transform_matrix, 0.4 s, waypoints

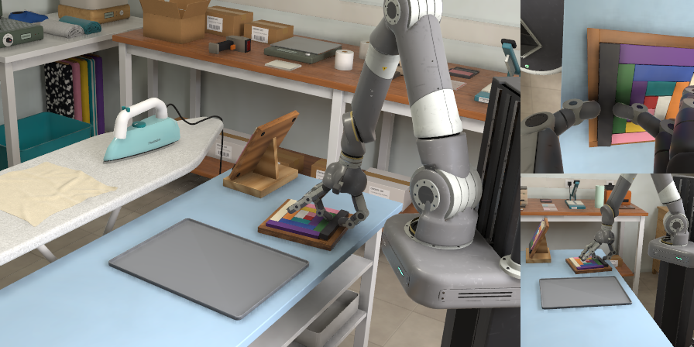R 200 -362 814, 13 -6 -99, 84 -52 14, 17, tips 0 -22 158, 30 117 164, 0 18 160, -30 110 168. Base. Camera 654 1381 1698, -13 -91 -39, -99 12 5
matrix: 0.522 0.843 0.128 0.200 0.853 -0.519 -0.058 -0.362 0.017 0.139 -0.990 0.814; gripper: 0.017; thumb: 0.000 -0.022 0.158; index: 0.030 0.117 0.164; middle: 0.000 0.018 0.160; ring: -0.030 0.110 0.168
base: 0.000 0.000 0.000

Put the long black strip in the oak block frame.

matrix: 0.529 0.841 0.115 0.199 0.849 -0.524 -0.070 -0.360 0.001 0.134 -0.991 0.812; gripper: 0.002; thumb: 0.000 -0.020 0.157; middle: 0.000 0.015 0.158
